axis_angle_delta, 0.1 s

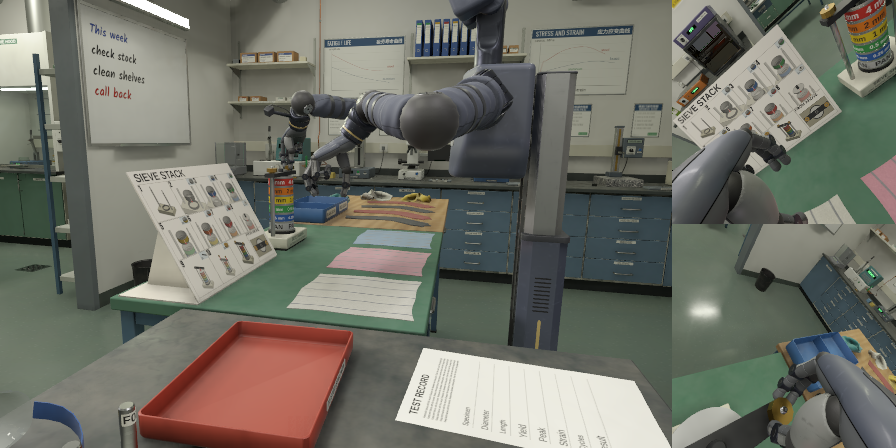R 652 -129 1070, 0 -1 -100, 60 -80 1, 22, tips 14 28 124, 24 64 125, 5 67 125, -10 43 56, -22 42 51. L 410 249 1032, 0 0 -100, -100 1 0, 55, tips 15 -12 124, 24 -82 126, 6 -82 125, -10 -41 66, -22 -39 59. Base. Camera 117 1312 1150, 25 -95 -18, -97 -25 1

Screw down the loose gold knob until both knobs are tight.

right position: -0.1 0.0 0.0; rotation: 0.10 0.02 -0.99 0.4; gripper: 0.9; thumb: 0.1 0.2 0.0; index: 0.0 0.0 0.0; middle: 0.0 -0.1 0.0; ring: 0.0 0.0 0.0; little: 0.1 0.0 -0.1
left position: 0.0 0.0 0.0; gripper: 5.5; thumb: 0.1 0.0 0.0; index: 0.0 0.0 0.0; middle: 0.0 0.0 0.0; ring: 0.0 0.0 0.0; little: 0.0 0.0 0.0
base: 0.0 0.0 0.0
